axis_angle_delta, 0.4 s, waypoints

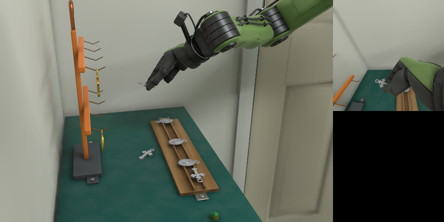R 433 -565 144, 55 -40 -73, -66 -75 -9, 2, tips 16 33 125, 16 56 126, 6 45 64, -10 42 57. Camera 1023 41 438, -67 -63 -40, -68 73 0

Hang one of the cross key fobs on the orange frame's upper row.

position: 3.5 -2.7 7.0; rotation: -0.21 -0.96 -0.16 20.3; gripper: 0.0; thumb: 0.0 0.9 -0.2; index: 0.1 -0.9 -0.3; middle: 0.0 -0.1 0.0; ring: 0.0 -0.1 0.1
